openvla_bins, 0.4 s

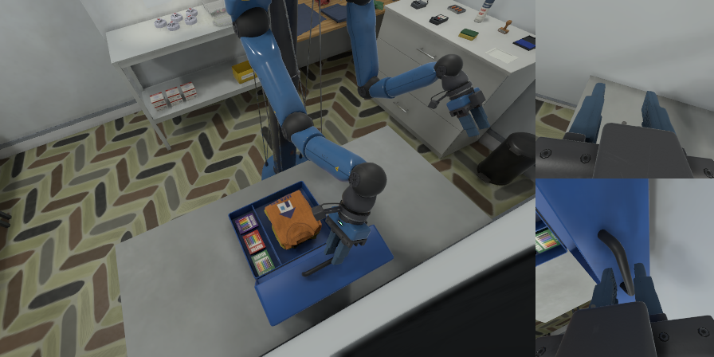R 170 196 628, -20 87 46, 38 50 -78, 23. L 686 -162 795, 49 87 7, -83 49 -25, 46. Base. Camera 1823, -8 -55 -83

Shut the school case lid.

126 135 131 128 128 128 64 128 128 128 128 128 128 124 128 128 128
